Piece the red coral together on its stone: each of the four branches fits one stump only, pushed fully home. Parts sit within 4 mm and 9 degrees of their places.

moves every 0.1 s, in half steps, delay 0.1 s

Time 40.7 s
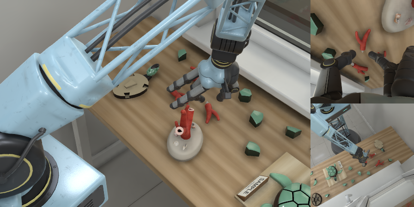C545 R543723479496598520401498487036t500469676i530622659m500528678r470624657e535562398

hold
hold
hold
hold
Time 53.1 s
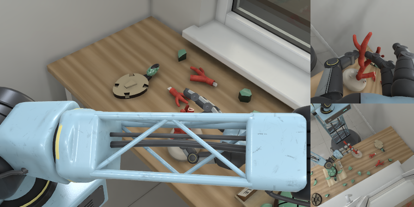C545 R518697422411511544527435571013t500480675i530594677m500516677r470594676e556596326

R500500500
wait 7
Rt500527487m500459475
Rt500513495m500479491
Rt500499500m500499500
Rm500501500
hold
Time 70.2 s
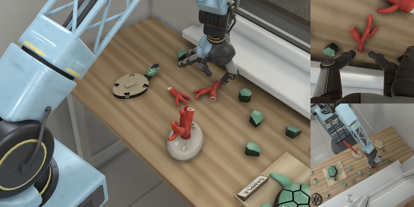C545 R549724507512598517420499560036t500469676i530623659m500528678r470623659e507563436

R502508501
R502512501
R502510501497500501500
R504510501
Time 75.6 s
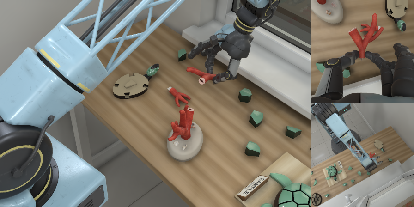C545 R545711494459591493459489591013t500480675i530596676m500517678r470604673e524572426

R488476465485524529500
R488476465484522531500
R488478463482522530500
R488480465482524530500
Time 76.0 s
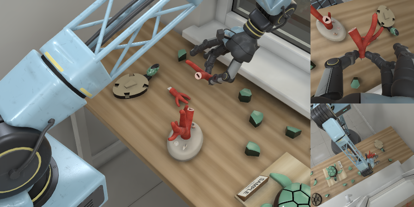C545 R542706487441580491476493597013t500480675i530595676m500517678r470603674e529576422

R487480462482524530500
R487480462485524529500
R487482462485524529500
R485482462484524531500
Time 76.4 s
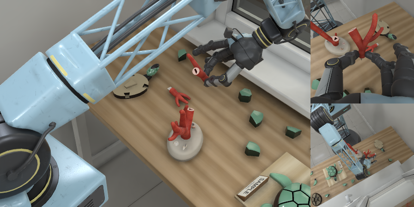C545 R539701480425566495494501600013t500480675i530595676m500517678r470603674e534579417

R487484462484522531500
R488486465484522531500
R487486467483524528500
R487490467483524528500
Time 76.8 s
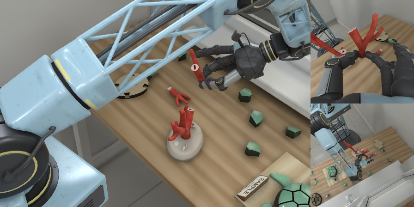C545 R536698473413549501509513599013t500480675i530595676m500517678r470603674e540582411

R487492467485524529500e522518475
R487494467484522531500
R489496467485522529500
R489500469485522527500
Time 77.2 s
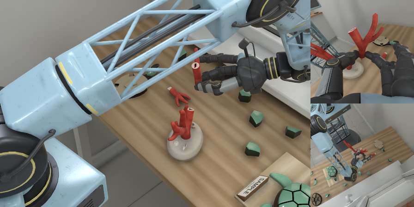C545 R533696466406532511520527594013t500480675i530595676m500517678r470603674e544586405

R490502472487520523500
R489504476490516520500
R492510479494510513500
R491514481495506509500
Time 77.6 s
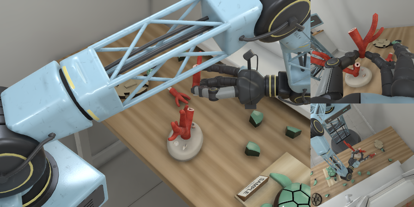C545 R531697461404521520527537589013t500480675i530595676m500517678r470603674e548589400

R494514486
R497514491
hold
R499504497
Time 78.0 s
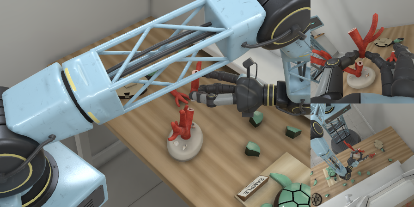C545 R530700459404519521527538588013t500480675i530595676m500517678r470603674e549591399

hold
hold
hold
R499502496503502499500
R497508491503506499500
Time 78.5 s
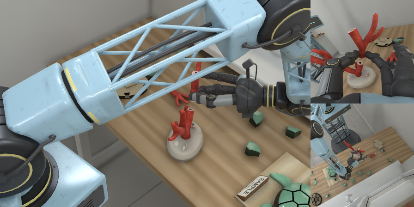C545 R530700459404519521527538588013t500480675i530595676m500517678r470603674e549591399

R496512486503506499500
R494514486502506501500
R497512491
R498510493
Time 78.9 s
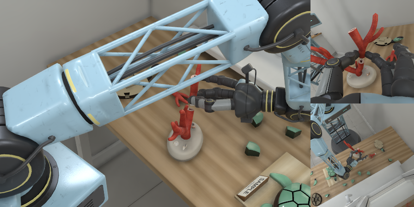C545 R529702457405519526531537588013t500480675i530595676m500517678r470603674e550591396

hold
hold
hold
hold
hold
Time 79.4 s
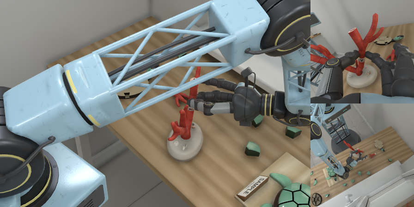C545 R529703456405519526531537588013t500480675i530595676m500517678r470603674e550591396

hold
R498502499
R498504499498500499500
R499506497
R499504497
R499504497
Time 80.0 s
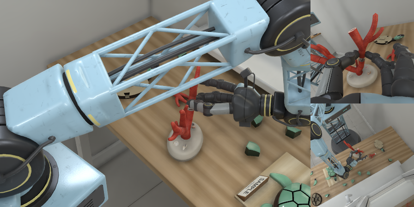C545 R529704456405519526531537587013t500480675i530595676m500517678r470603674e550592396

R499504497
R501506498
R499508496
R499510496
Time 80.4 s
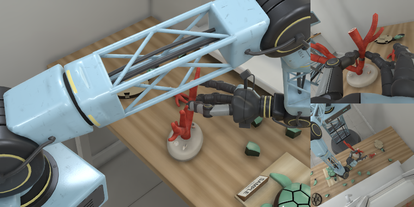C545 R529705455405519526531537587013t500480675i530595676m500517678r470603674e550593396

R497510495
R499508496
R499508497
R499506497
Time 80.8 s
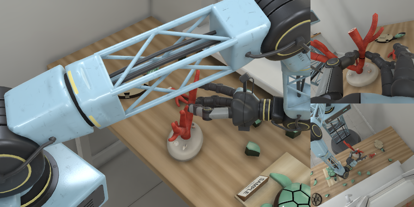C545 R528707455405519526531537587013t500480675i530595676m500517678r470603674e551594396

R499504497
R501502498
hold
hold
hold
hold
R500500500
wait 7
Rt500521491i500499500m500467483r500504498
Rt500506498i500499500m500490496r500501499
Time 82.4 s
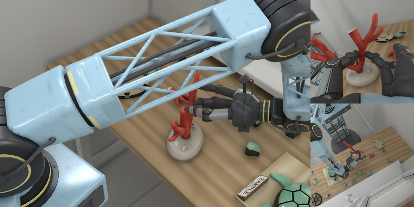C545 R528708454405519526531537587013t500480675i530595676m500517678r470603674e551594396

Rt500499500i500501500m500500501r500499500
Ri500501500m500501500r500499501
Rt500499500r500496502
Rm500500499r500497502
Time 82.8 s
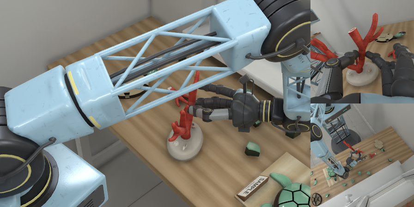C545 R528708454405519526531537587018t500478676i530596676m500519679r470603673e551594396

Rt500497499i500503498m500503499r500501500
Rt500492500i500513493m500508500r500511493
Rt500488500i500520488m500511500r500512492
Rt500492500i500520487m500508500r500516488
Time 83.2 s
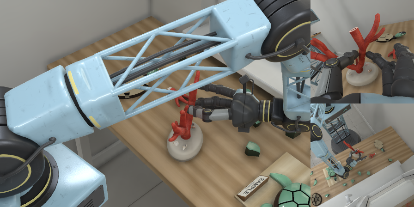C545 R528708454405519526531537587026t500474675i530602673m500524678r470605672e551594396

Rt500497500i500514490m500503500r500513490
Ri500511491
R503500499
R509500497i500505496r500506495
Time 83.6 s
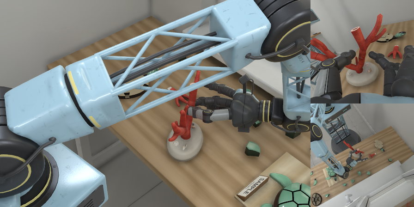C545 R528708454405519526531537587037t500469675i530621660m500529678r470614666e551594396

R521500492
R533498489i500501499
R541490490499500497500r500505496
R539468497497502491500r500505496
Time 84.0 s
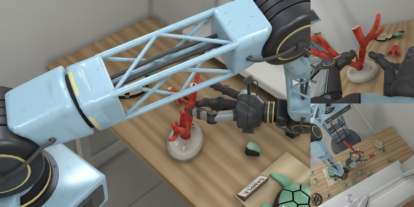C545 R533707453405520526531537587036t500469675i530624658m500529678r470616665e552596394

R530442505495504484500i500503497r500505496
R519418514493504475500i500503497r500505496e475396465
R508408521490506470500r500505495e473386437
R502402528491508468500e469384423
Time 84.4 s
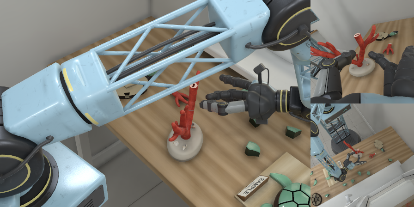C545 R539696455409533527538536585036t500469675i530621660m500529678r470621661e548578388

R492404533491508468500r500504496e459388437
R485408541489508467500i500503497e442388470
R479418548489508467500r500505496
R473430554489508467500r500505496
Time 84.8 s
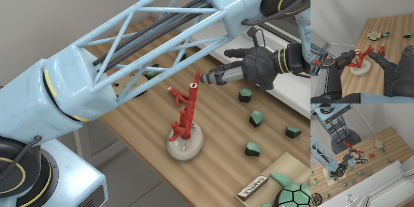C545 R537678462421554528551532580036t500469675i530620662m500529678r470620661e537555381

R468448557490508465500i500503497r500505496
R465474560488508465500i500503497r500502498
R462498562488508463500i500506494
R460526563490508465500i500507494
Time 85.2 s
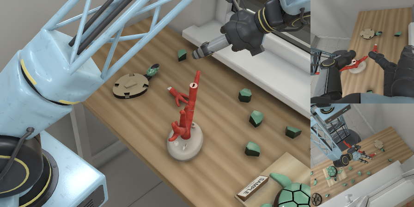C545 R531669473438573527562525574036t500469675i530617663m500529678r470625657e520539388

R461546559490508465500
R464566554489508467500i500503497
R468578551489506467500i500503497
R469590545491506468500i500502498
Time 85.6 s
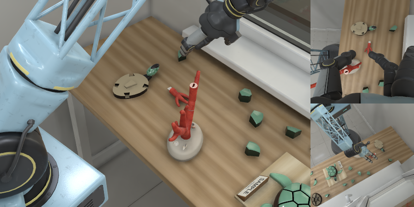C545 R524680485458587524570516569036t500469675i530622660m500529678r470625657e511537401

R471596539492506470500
R475598534492506472500i500505496
R478600531491506474500
R481596528494506477500
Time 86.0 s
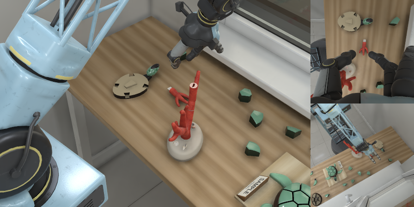C545 R519699492476595519575506566036t500469675i530623659m500529678r470625657e504542417

R485590521495504482500i500501499
R490576514496502486500
R493564510
R494550506499502496500
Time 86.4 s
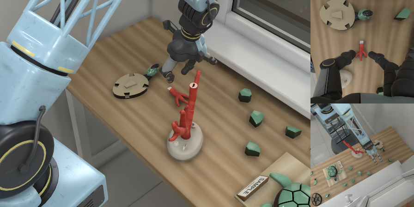C545 R517716497487598516577500564036t500469675i530625657m500529678r470625657e501551430

R499538502
R499526502501500498500
R499518502
hold
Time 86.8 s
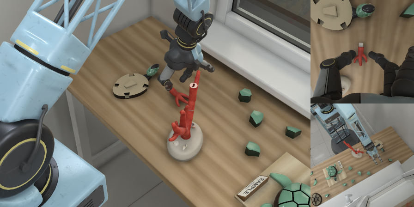C545 R516723498488598516577499563036t500469675i530625657m500529678r470625657e502555433

hold
hold
R501500498
hold
hold
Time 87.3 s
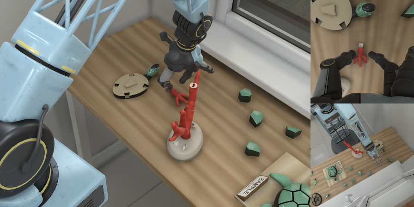C545 R516724497488598516577498564036t500469675i530625657m500529678r470625657e502555433

R501500498
hold
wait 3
R501504498
R499508497
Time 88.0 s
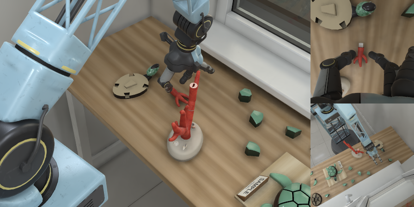C545 R516724497488598516577498564036t500469675i530625657m500529678r470625657e502555433

R499510497
R499510497
R501510496
R501510496501500503500
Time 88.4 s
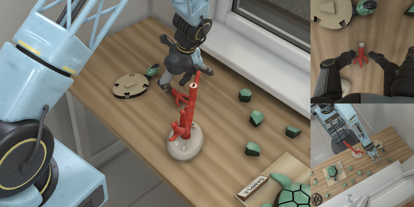C545 R516726497488598516577499564036t500469675i530625657m500529678r470625657e503557434

R501510498
R500510500
R497510501
R497510501
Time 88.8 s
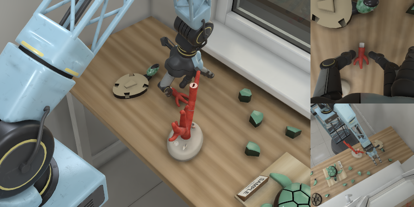C545 R516729496487598517577499564036t500469675i530625657m500529678r470625657e505558434

R500510500
R499510502
R497510501
R498510499
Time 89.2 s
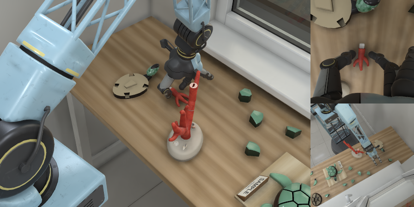C545 R516731497487598517577499564036t500469675i530625657m500529678r470625657e506560434

R500510500
R500510500
R500500500
hold
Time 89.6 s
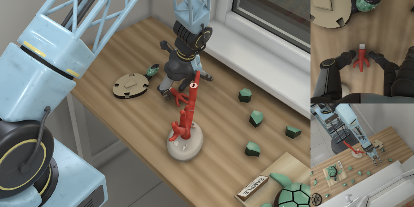C545 R516732496487598517577499564036t500469675i530625657m500529678r470625657e506561435

Rt500500501
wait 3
R500502500t500501500
R500504500t500504500m500496500
Rt500505500m500495500
Rt500505500m500495500
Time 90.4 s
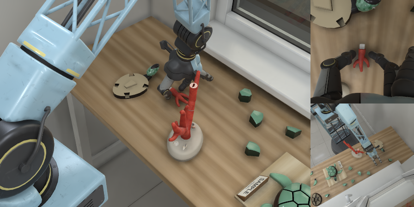C545 R516732496487598517577499564033t500471676i530625657m500527678r470625657e506561435

Rt500505500m500495500
Rt500505500m500495500
Rt500506500m500495500
Rm500495500
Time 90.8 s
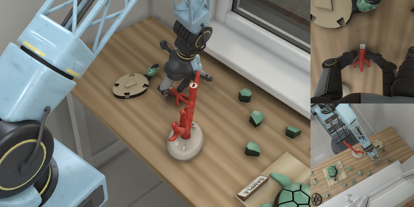C545 R516731496487598516577500564024t500474676i530625657m500521678r470625657e506561435

Rt500506500m500495500
Rt500506500m500495500
Rt500506500m500495500
R501506503t500511495i500497502m500484493r500497503
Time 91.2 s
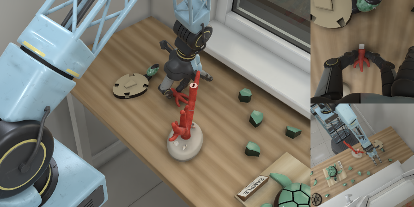C545 R516731496487598516577500564016t500478677i530625657m500517679r470625657e506561435

Rt500522490i500494505m500468483r500493506
Rt500531484i500493506m500456472r500493506
Rt500530485i500492506m500458474r500493506
R502502501t500530485i500492506m500457474r500492506
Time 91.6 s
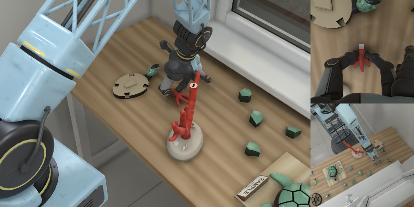C545 R516732496487598516577500564012t500480675i530618663m500515677r470618662e506561435

R502492501i500492506r500492506
R502478501501500498500i500492505r500492506
R499462502501500496500t500527487i500492505m500460476r500492505
R498452506502500494500t500522490i500492505m500467482r500492505
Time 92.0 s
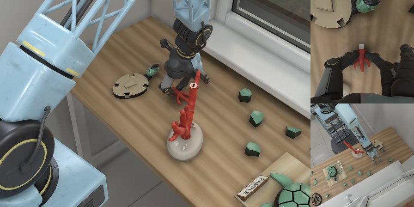C545 R516728497488598517577498564012t500480675i530608669m500515677r470610669e504558434

R496442513503498490500t500517494i500492505m500474488
R498434520503494484500t500513495i500492505m500479491r500494503
R497422522501492475500t500515494i500492504m500477489e408438505
R497416522501492469500i500495502e391436506
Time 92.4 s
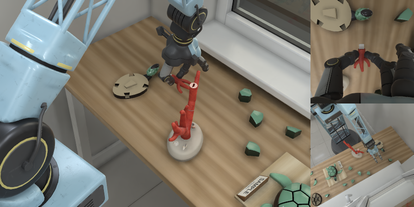C545 R516715500498598519574489566013t500479676i530599675m500515678r470601674e492547433

R500414519500494466500t500519492m500473486r500497502e386438504
R503418509499494468500t500523490i500498501m500467482r500497501e384446502
R506424502497494468500t500525488m500463479e386456502
R506430495495496469500t500528487m500460476r500499500e389464501
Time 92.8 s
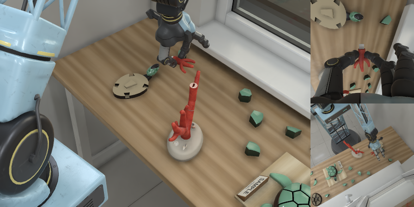C545 R517699502518596519567474569012t500480675i530596676m500515678r470597675e471536433

R507434492492496470500t500530485m500457473r500498501e391472502
R510440486490496470500r500497501e395478501
R510444480490498470500e401484501
R510446476489498469500e403488501
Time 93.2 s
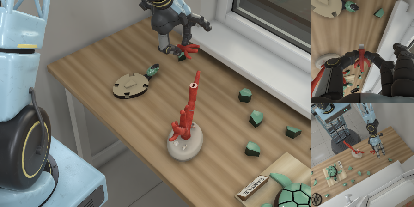C545 R519686500536592516559464572012t500480675i530595677m500515677r470595676e451531432

R509448471487498469500e405494502
R511452466483498466500e410498501
R512456462482498465500e417504504
R511464457480498464500e415512509
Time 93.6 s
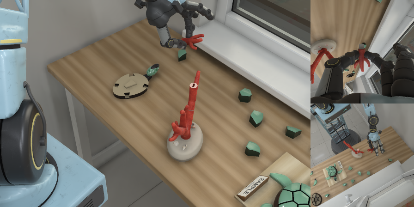C545 R521676493555583508549460577012t500480675i530595677m500515677r470594676e435529431

R508470454480498464500
R505476449477498466500
R506482447475498465500
R506488447473500466500
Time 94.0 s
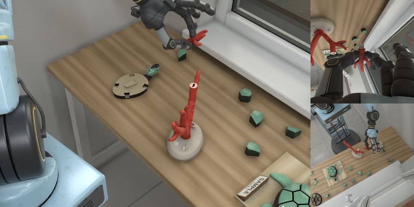C545 R523670483572569498539461584012t500480675i530595677m500515677r470594676e418533434

R501494448472500468500
R498498447470500468500
R498504445470500470500
R495508450470500470500
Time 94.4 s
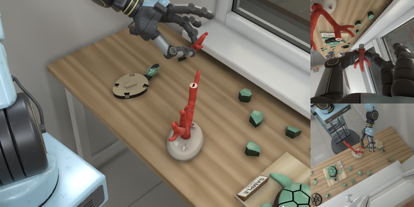C545 R523669472585551487531471590012t500480675i530595677m500515677r470594676e403544440

R492512451471502472500
R491512453470502474500
R490516457472502477500t500528486i500499500m500458474
R491520462473502479500t500523490i500498501m500465481r500497501
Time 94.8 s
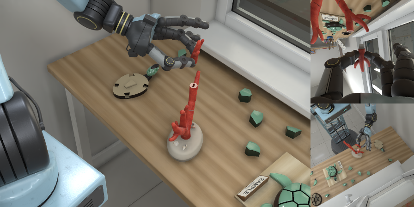C545 R522671463592532478528484595012t500480675i530595677m500515677r470594676e392558447

R490524470479502485500t500518493i500496502m500472486r500494502
R494528479484502491500t500513495i500496501m500479490r500496502
R498530485491502495500i500499500r500500501e495540522
R499528491495502496500i500501499r500503499e500532519
